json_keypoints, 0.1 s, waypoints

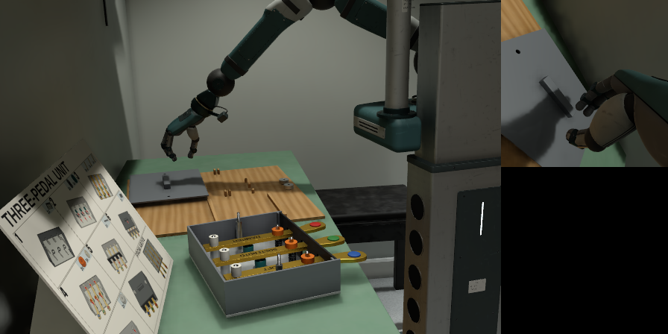R 313 639 881, 28 1 -96, 2 100 1, 31, tips 15 24 124, 24 70 125, 6 71 125. Base. Camera -1234 789 1261, 94 -21 -27, -23 -97 -4
{"arm": {"points": [278.8, 638.0, 996.5, 312.1, 613.1, 881.1, 313.2, 664.1, 881.7], "thumb": [15.2, 24.0, 123.9], "index": [23.5, 69.5, 125.0], "middle": [6.4, 70.6, 124.9]}, "base": [0.0, 0.0, 0.000]}

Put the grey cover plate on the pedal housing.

{"arm": {"points": [273.6, 680.3, 996.4, 299.6, 652.4, 879.6, 302.2, 704.8, 879.4], "thumb": [15.2, 24.4, 123.8], "index": [23.5, 69.5, 124.9], "middle": [6.4, 71.1, 125.2]}, "base": [0.1, 0.0, 0.001]}
